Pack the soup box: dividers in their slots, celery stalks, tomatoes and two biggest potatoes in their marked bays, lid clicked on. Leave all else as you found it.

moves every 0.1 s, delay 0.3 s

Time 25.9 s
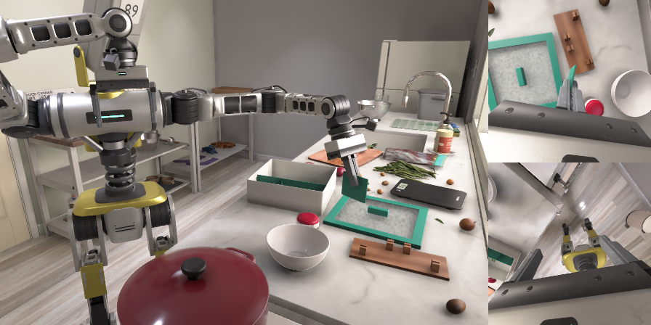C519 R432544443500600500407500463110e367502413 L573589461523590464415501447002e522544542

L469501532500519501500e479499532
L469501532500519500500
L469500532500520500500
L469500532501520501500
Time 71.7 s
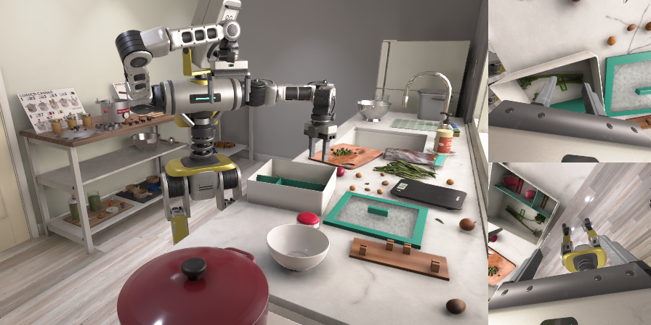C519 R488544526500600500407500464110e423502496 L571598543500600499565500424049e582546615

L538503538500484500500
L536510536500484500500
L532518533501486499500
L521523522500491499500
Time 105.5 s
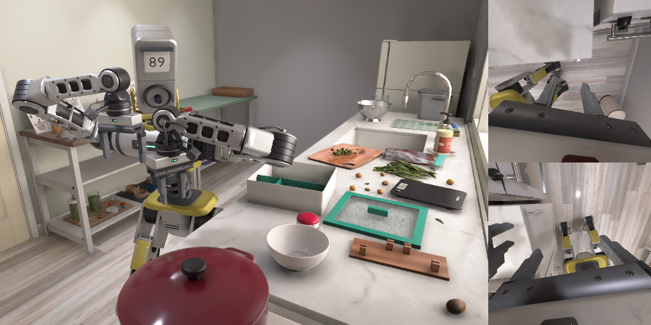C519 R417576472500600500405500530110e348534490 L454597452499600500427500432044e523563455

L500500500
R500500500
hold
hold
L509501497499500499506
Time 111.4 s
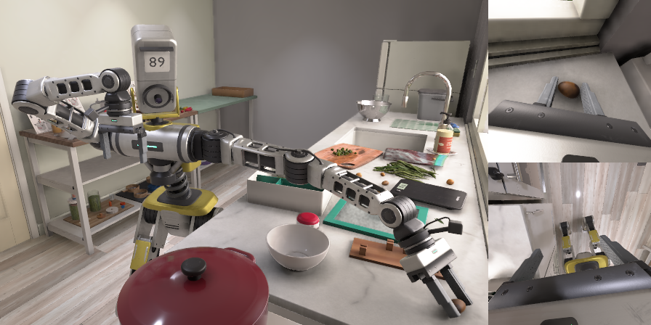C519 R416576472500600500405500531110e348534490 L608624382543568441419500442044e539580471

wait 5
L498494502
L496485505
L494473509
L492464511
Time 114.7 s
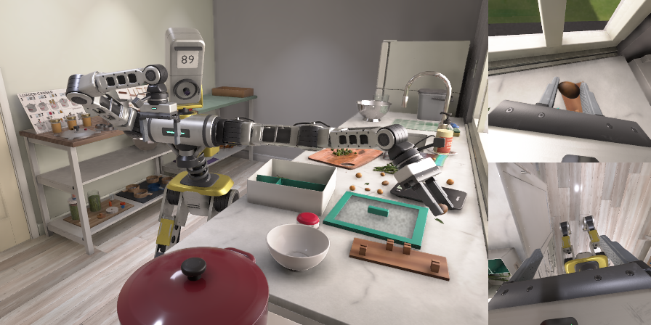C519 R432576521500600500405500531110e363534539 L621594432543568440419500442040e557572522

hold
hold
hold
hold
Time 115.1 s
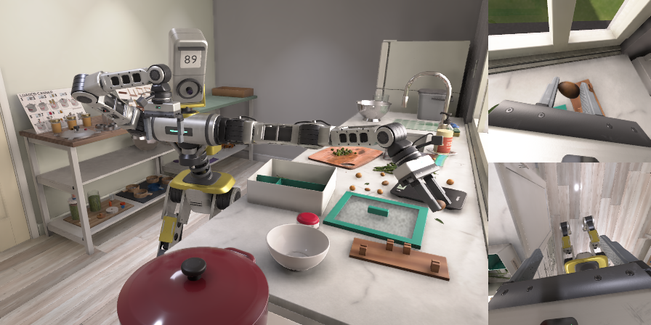C519 R433576523500600500405500531110e364534541 L621594434543568441419500442040e557572524

hold
L493501506501498501500
L485501513503495502500
L475502523505491504500
L466503530507488506500
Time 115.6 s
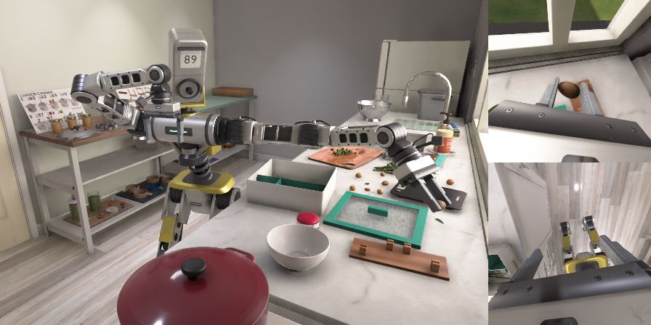C519 R433576523500600500405500531110e364534541 L621594434543568441419500441040e559573526

L461503534507487507500
L459503535507486508500
L458504536507486508500
L458504536507486508500
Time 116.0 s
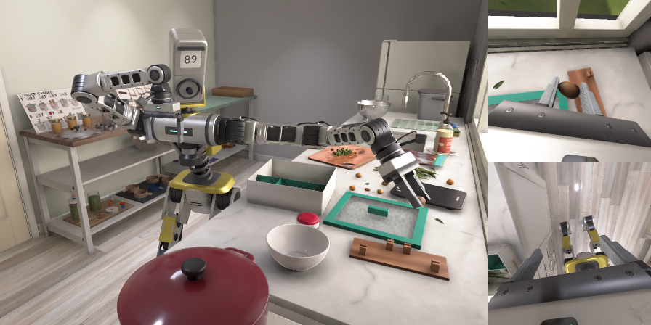C519 R433576523500600500405500531110e364534541 L609595445546575453428500430040e564576538

L458503536507486509500
L457503535507486510500
L456504535506486510500
L458504534505487510500e500504505
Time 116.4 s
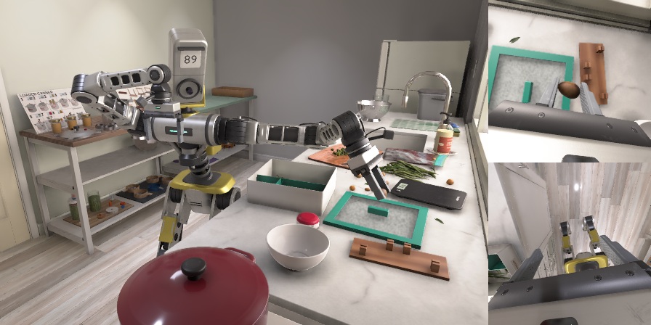C519 R433576523500600500405500531110e364534541 L591597460545584470444500417040e566578544

L466502528504489509500
L474501521503491507500
Re500500499 L477502517503493506500e501492506
Re499500499 L476502518502493506500e502486510
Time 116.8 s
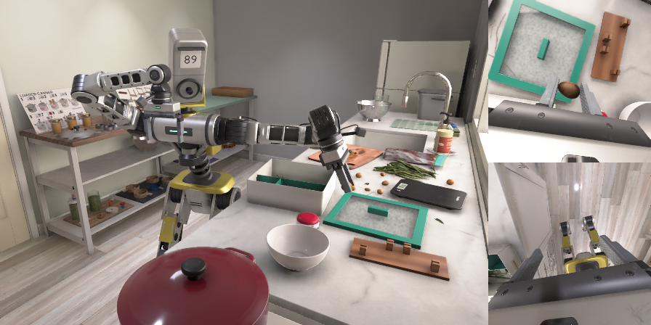C519 R433576523500600500405500531110e364535541 L573598475538591484462500407040e567580547

Re500500499 L469502524502490507500e502484512
L462502529502488509500e501485513
L458502532502487510500e501487514
L456502533502486511500e501489514
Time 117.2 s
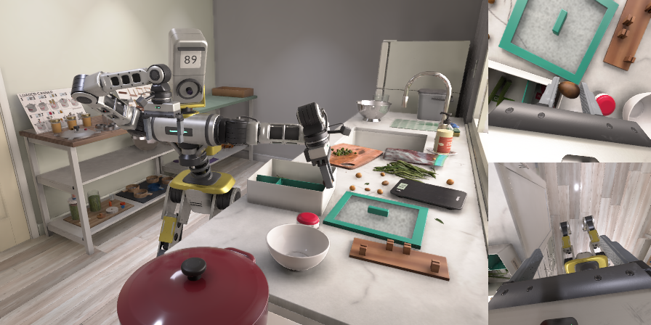C519 R433576523500600500405500531110e364535541 L562599483531595491474500403040e567575551

L456502533502486511500e501486517
L456502533501486511500e499480520
L458502531500487511500e498479523
L462501528500488510500e496476524
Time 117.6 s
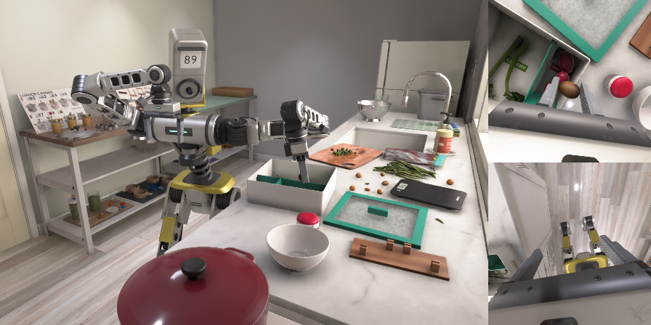C519 R433576523500600500405500531110e364535541 L543599497518598499494500400040e568569557

L471501521500491508500e495478520
L481501513499494505500e495483515
L488500507499496504500e497490511
L492500505500498503500
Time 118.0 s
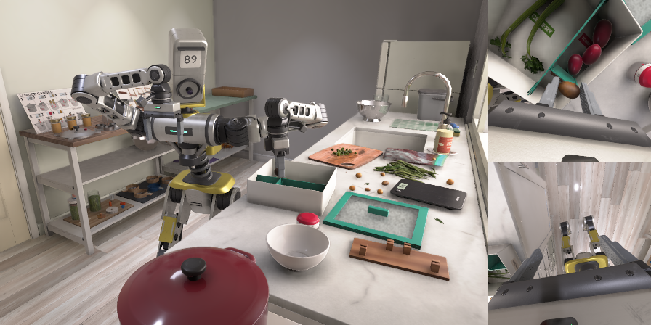C519 R433576523500600500405500531110e364535541 L526600510505600501512500401040e566559566

L496500503500499502500
hold
hold
hold
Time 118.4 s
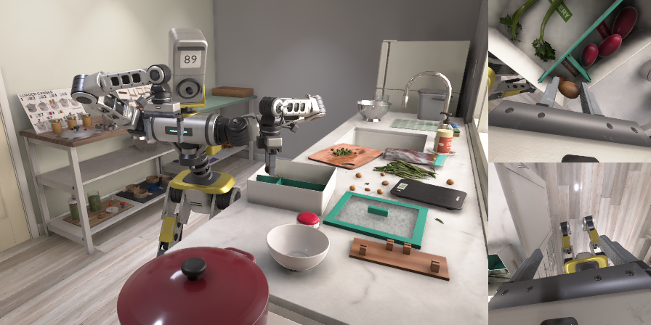C519 R433576523500600500405500531110e364535541 L521600513500600500517500401040e565556569

hold
L499504500500497500500
L498511500500495500500
L498522500500496500500
L499531500500498500500
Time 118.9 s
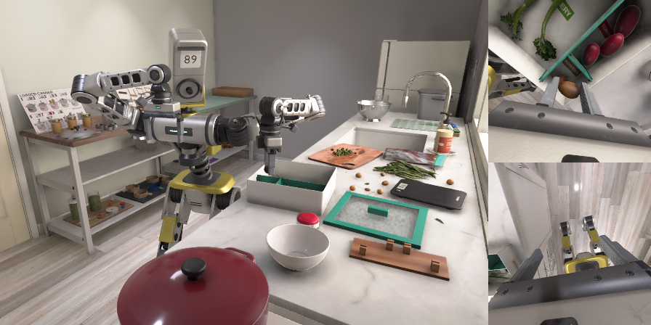C519 R433576523500600500405500531110e364535541 L521601513500600500518500402040e565556569

L500535500
L500534500
L500530500
L500524500
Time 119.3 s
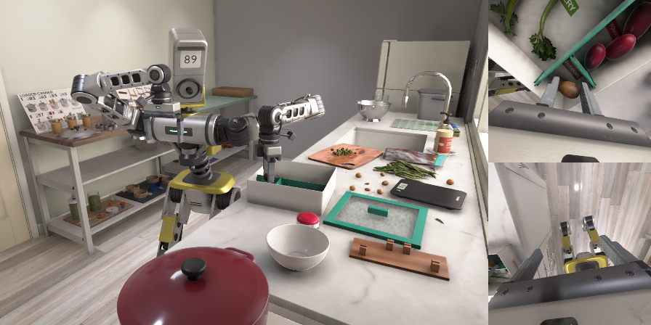C519 R433576523500600500405500531110e364535541 L520611513500600500523500403040e565556570

L500515500
L500507500
L500503500
hold
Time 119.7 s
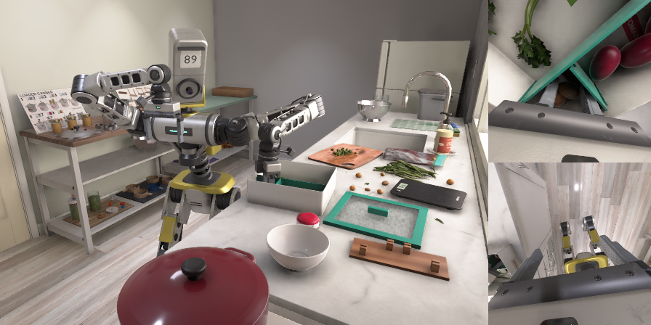C519 R433576523500600500405500531110e364535541 L520624513500600500523500403040e565555568

hold
hold
hold
L500500500500500500507
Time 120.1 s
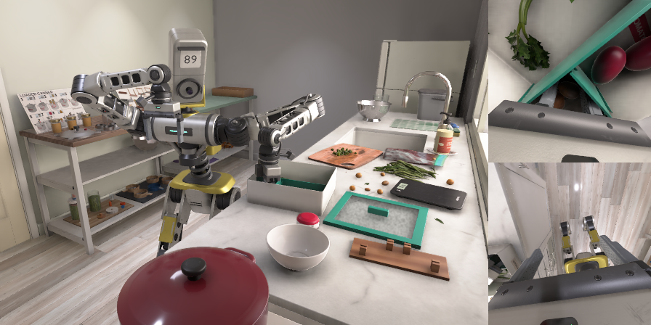C519 R433576523500600500405500531110e364535541 L520625513500600500523500403040e565555568

hold
hold
hold
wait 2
L500490500e501503503
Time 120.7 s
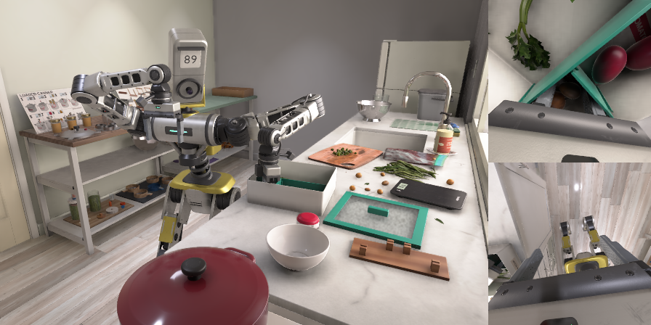C519 R433576523500600500405500531110e364535541 L520625513500600500523500403047e565555568

L500479500e501503505
L500465500e500502505
L502454499e500501503
L509450496500502500500e500501501
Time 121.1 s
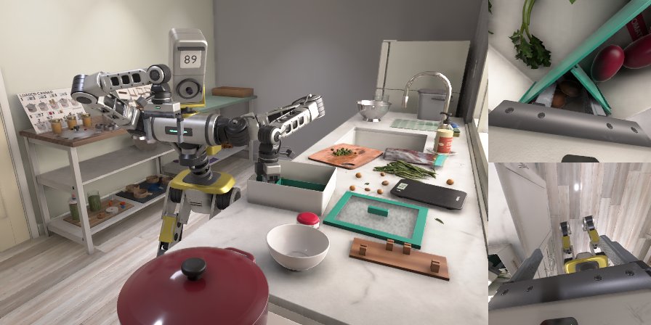C519 R433576523500600500405500531110e364535541 L520620513500600500523500403047e565556569

L519455493500505500497
L533471488501509500500
L545487483501512500497
L551497480500513499500
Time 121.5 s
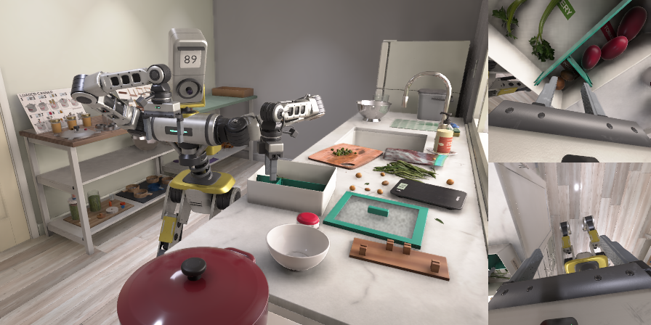C519 R433576523500600500405500531110e364535541 L524600511500600500520500402044e565556571

L552501480500513499497e499497501
L552502480500514499500e499495497
L552502480500514499500e501500491
L552503480500514499500e503506486
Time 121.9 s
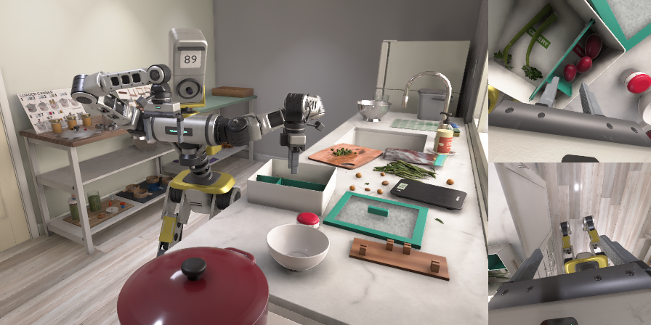C519 R433576523500600500405500531110e364535541 L545597504499600500501500400038e565556572

L553503480500514499500
L552503480500513499500
L552503480500513499500
L552503479500514499500
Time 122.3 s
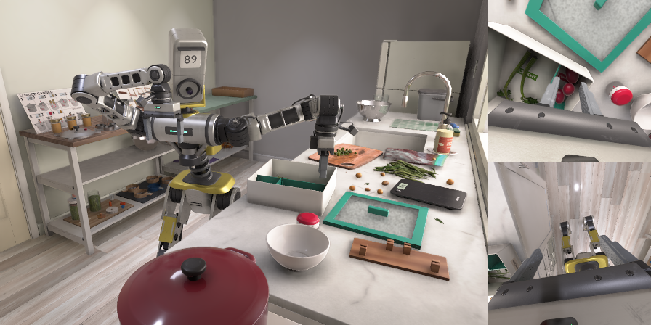C519 R433576523500600500405500531110e364535541 L568597496499600500481500402038e565558566

L551504480499514499500e498506467
L543508484500511499500e496506470
L534512487500509498500
L529515488500508499500
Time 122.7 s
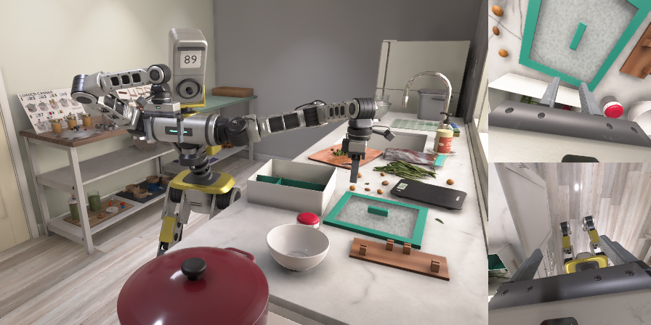C519 R433576523500600500405500531110e364535541 L590598487499600500461500408038e566561553

L521521491500505499500
L512526496500503499500
L506518498
L503509499
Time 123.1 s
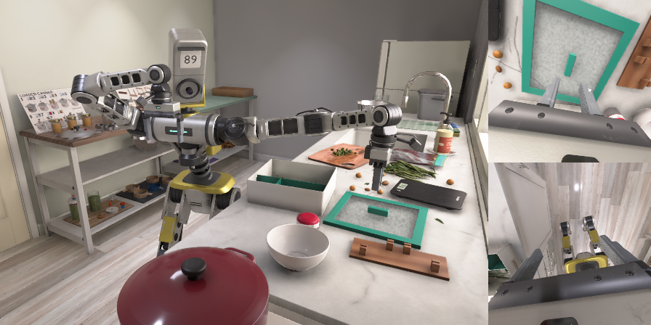C519 R433576523500600500405500531110e364535541 L602605483499600500451500413038e564567542

L501504499
L500502500
hold
hold
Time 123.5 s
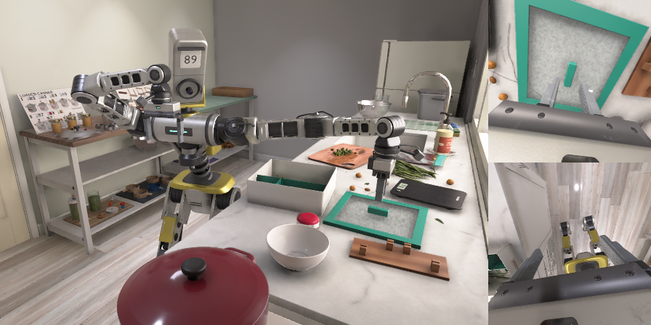C519 R433576523500600500405500531110e364535541 L604610482500600500450500413038e565568542

L500509500500501500500
L500518500500502500500
L500525500
L500526500
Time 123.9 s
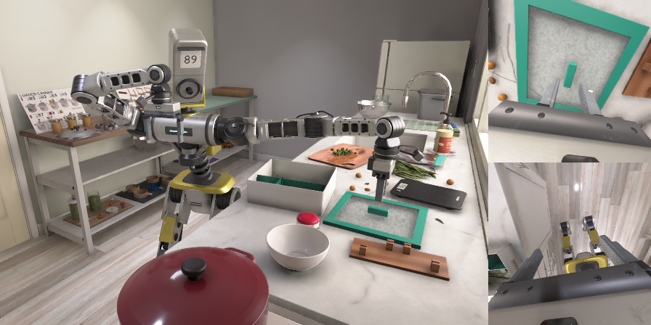C519 R433576523500600500405500531110e364535541 L603612482500600500450500414038e565568542

L500520500
L500512500
hold
L500501500
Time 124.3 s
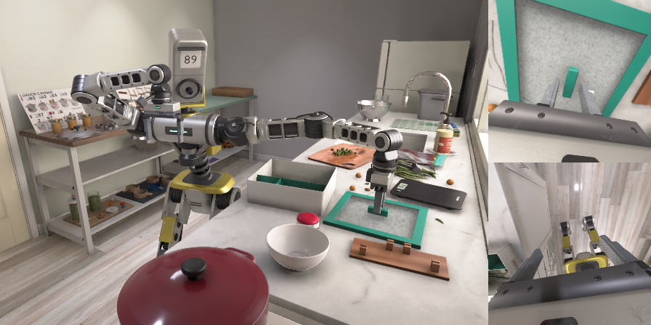C519 R433576523500600500405500531110e364535541 L604622482500600500449500414038e565568544

hold
L500500500500500500462
hold
hold
hold
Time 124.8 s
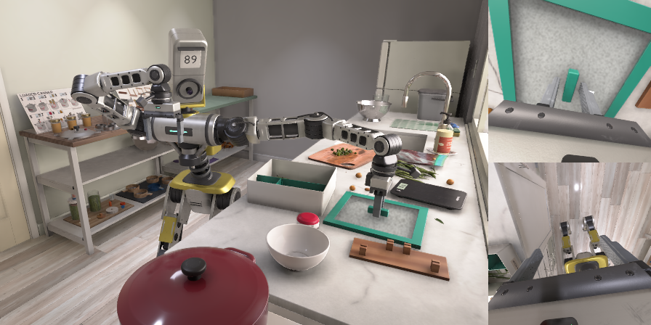C519 R433576523500600500405500531110e364535541 L603623482500600500449500414038e565568544

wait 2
L500490500
L500479500
L500468500
L500461500
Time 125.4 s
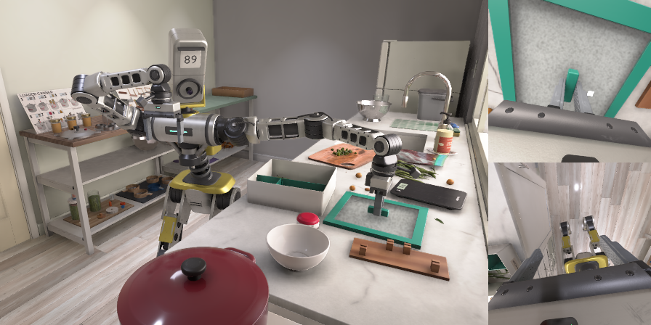C519 R433576523500600500405500531110e364535541 L603623482500600500449500414018e565568544

L496458503e499504494
L487457509e501491507
L478460515500499500500e502475524
L471476520500498500500e503473536
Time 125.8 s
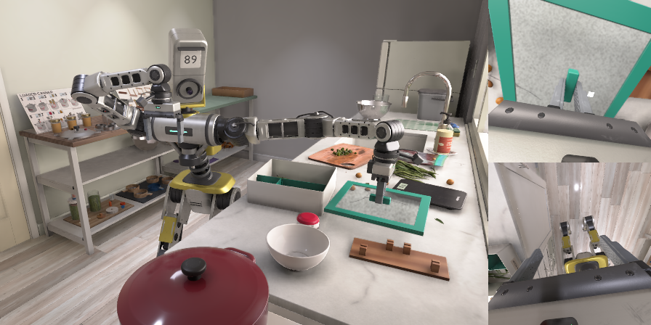C519 R433576523500600500405500531110e364535541 L603608483500600500449500414018e565569542

L468492522500498500500
L464499525500498501500
L458499530500497501500
L454500533500497501500
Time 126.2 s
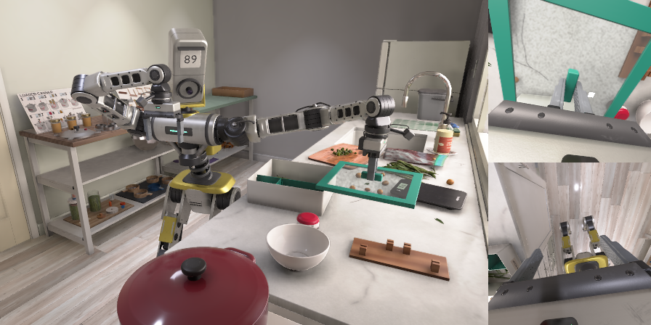C519 R433576523500600500405500531110e364535540 L593595489501600500450500413018e566559555

L453501533500497502500
L453501533501497502500
L453500533501497501500
L453500532500497501500
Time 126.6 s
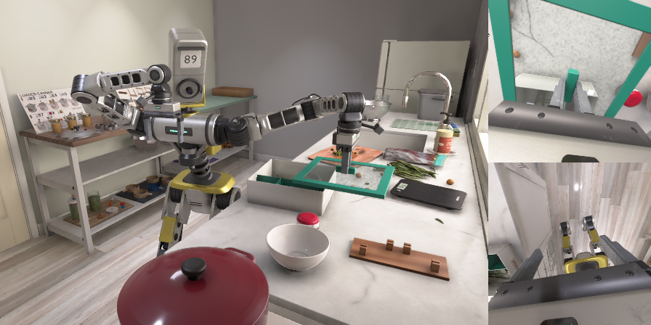C519 R433576523500600500405500531110e364535540 L575595502501600500454500411018e564556574

L453500532500497501500
L458502529e493505523
L468506522500499501500e496509516
L481508513500499501500
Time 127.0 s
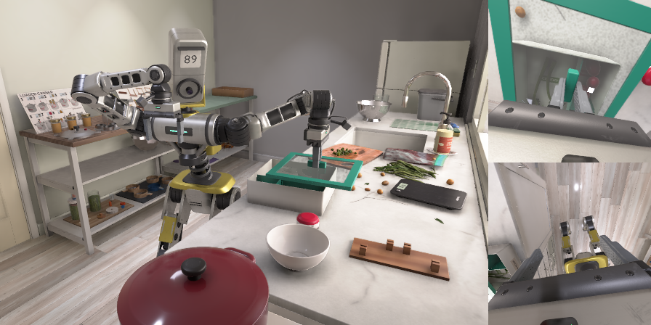C519 R433576523500600500405500531110e364535540 L555595516501600500458500409018e560554588

L491508505
L497505501
L500501499500500501500
hold
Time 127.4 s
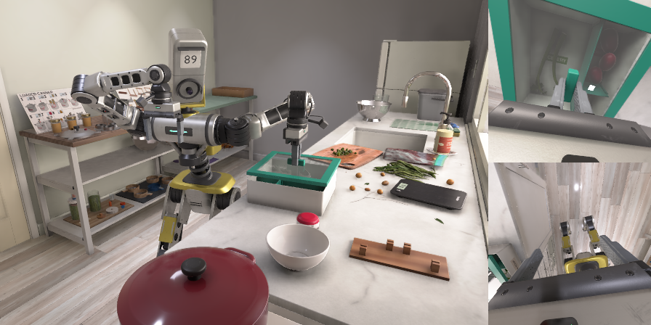C519 R433576523500600500405500531110e364535541 L544598524501600500460500408018e558556593

hold
L499500500
L499502501
L499505501
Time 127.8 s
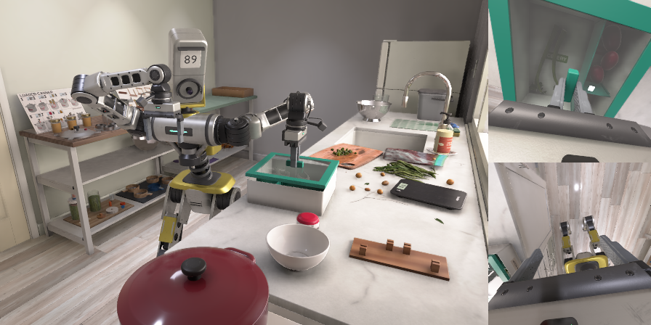C519 R433576523500600500405500531110e364535541 L544599524500600500460500408018e558557593

L500508501
L500509500
L500508500
L499509501500499500500
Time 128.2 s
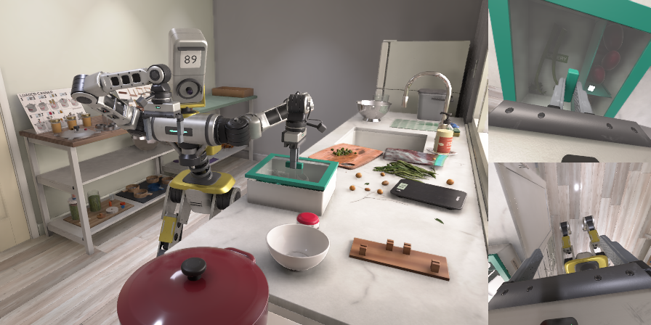C519 R433576523500600500405500531110e364535541 L543601524500600500460500408018e558557594

L500510500
L500512500
L500516500
L500519500
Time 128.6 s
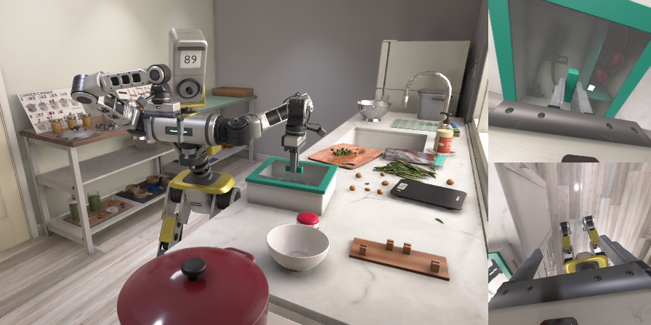C519 R433576523500600500405500531110e364535541 L543604524500600500461500408018e558557594

L499520500
L502501499500500500500
hold
hold
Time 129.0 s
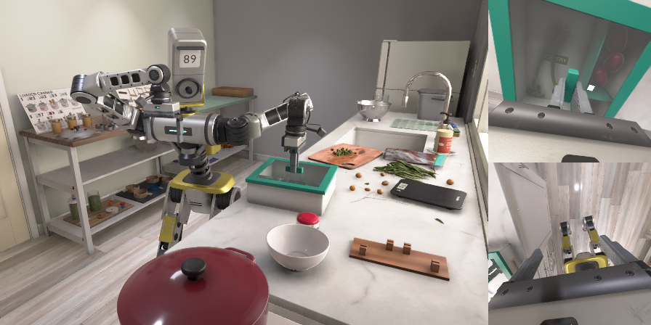C519 R432576523500600500405500531110e364535540 L543604524500600499461500408018e558557594

hold
hold
L499499501
L498497501
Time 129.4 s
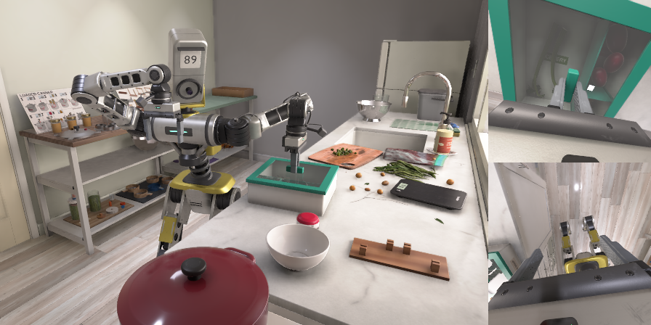C519 R433576523500600500405500531110e364535541 L544604524500600500461500408018e558557594

L498496501
L498495501
hold
L500496500
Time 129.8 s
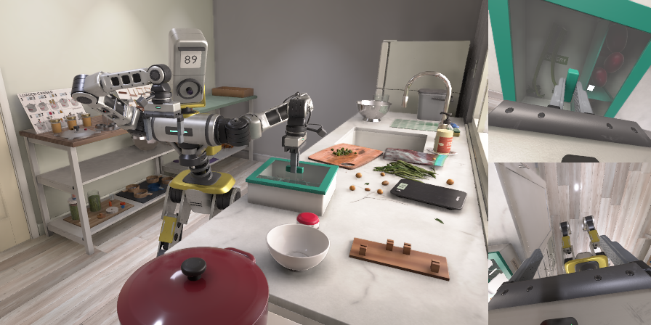C519 R433576523500600500405500531110e364535541 L543604524500600500461500408018e558557594

hold
hold
L500500500
L500503500499500500520
L499502500
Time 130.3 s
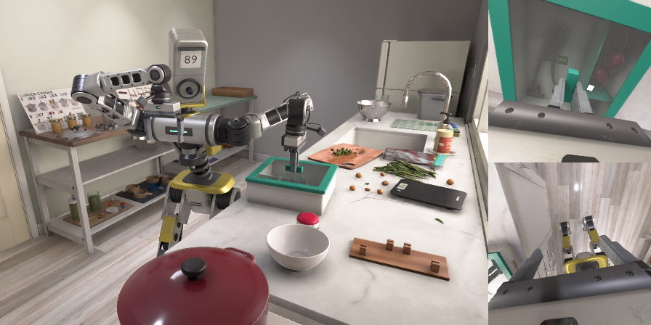C519 R433576523500600500405500531110e364535541 L543603524500600500461500408018e558557594

hold
hold
L500500500
L500494500
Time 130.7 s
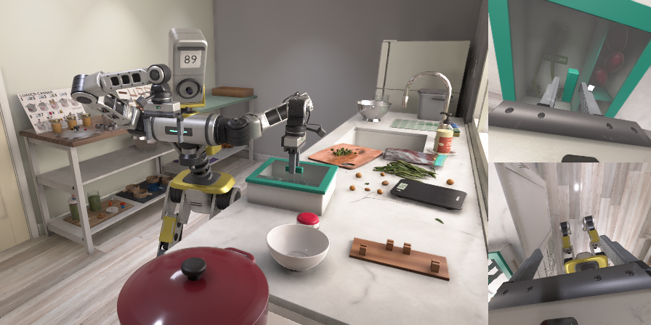C519 R433576523500600500405500531110e364535541 L543604524500600499461499408038e558557595

L500486500
L500474501
L500464500
L500466500e501493493
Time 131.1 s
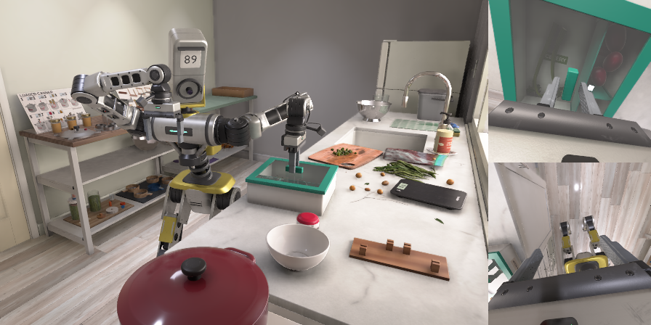C519 R433576523500600500405500531110e364535541 L543601524500600499461499408038e558556594

L500473500
L500482500
L500489500
hold
